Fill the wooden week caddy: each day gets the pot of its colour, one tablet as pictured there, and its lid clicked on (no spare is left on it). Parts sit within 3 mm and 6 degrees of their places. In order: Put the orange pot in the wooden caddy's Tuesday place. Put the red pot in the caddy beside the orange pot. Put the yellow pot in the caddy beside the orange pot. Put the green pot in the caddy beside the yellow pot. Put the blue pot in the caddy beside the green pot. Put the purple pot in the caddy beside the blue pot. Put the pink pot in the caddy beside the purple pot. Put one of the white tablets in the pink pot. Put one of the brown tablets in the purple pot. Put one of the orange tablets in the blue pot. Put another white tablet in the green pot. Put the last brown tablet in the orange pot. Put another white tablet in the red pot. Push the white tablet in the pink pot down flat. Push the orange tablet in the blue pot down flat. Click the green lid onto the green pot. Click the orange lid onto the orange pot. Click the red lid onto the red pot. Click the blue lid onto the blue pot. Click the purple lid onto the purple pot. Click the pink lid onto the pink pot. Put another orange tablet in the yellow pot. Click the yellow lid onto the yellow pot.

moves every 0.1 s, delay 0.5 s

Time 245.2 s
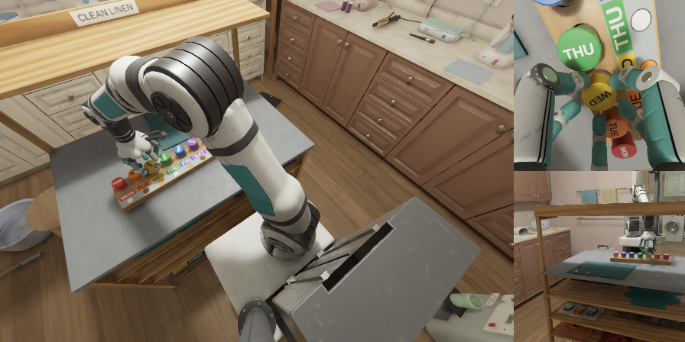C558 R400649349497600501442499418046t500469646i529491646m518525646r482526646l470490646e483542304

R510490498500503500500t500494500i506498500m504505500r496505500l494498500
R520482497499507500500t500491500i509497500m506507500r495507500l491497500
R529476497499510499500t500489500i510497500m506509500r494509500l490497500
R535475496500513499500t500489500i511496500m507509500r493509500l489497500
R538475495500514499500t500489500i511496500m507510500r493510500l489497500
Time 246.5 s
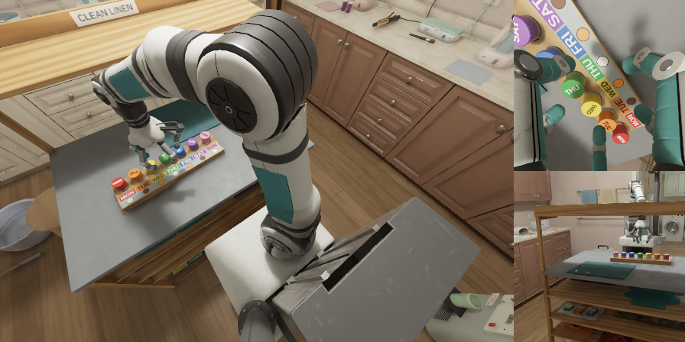C558 R425631346499600500419499441095t500444646i552483646m532545647r467545647l447483646e507531293

hold
R501499500500501500500
hold
R501499500500500500500
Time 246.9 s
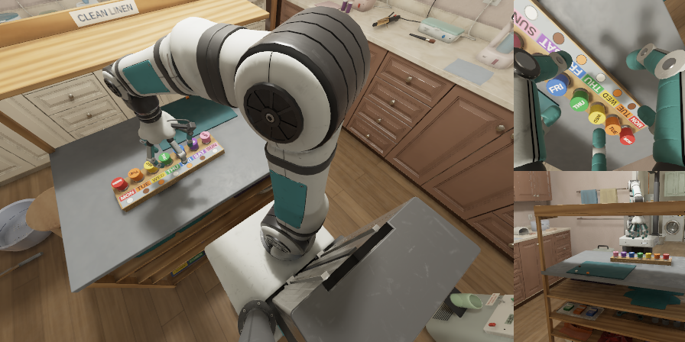C558 R433626345500600500414500449099t500442646i555482647m534547647r466547647l445482646e512530290

hold
hold
hold
hold
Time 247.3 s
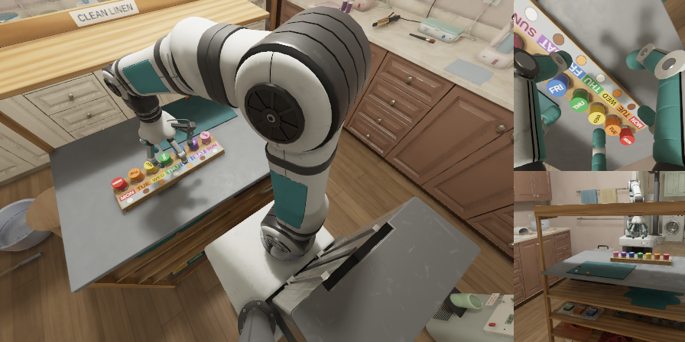C558 R433626345500600500413500450099t500442646i555482647m534547647r466547647l445482646e512530290

hold
hold
hold
hold
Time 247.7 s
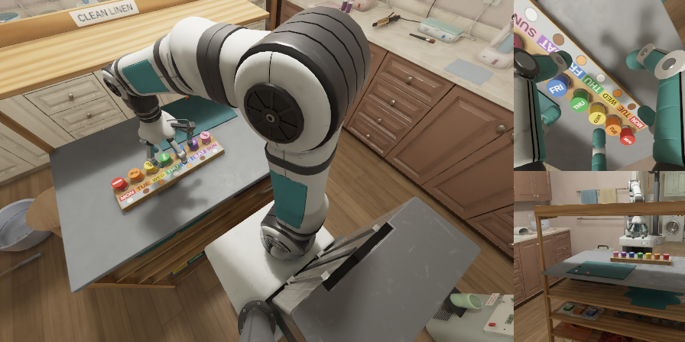C558 R433626345501600500413500450099t500442646i555482647m534547647r466547647l445482646e512530290

hold
hold
hold
hold
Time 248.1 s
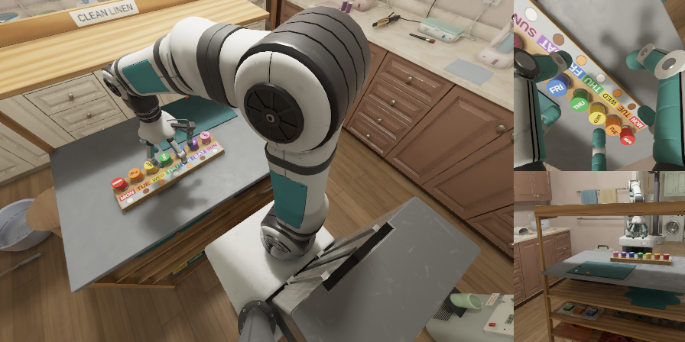C558 R433626345501600500413500450099t500442646i555482647m534547647r466547647l445482646e512530290

done
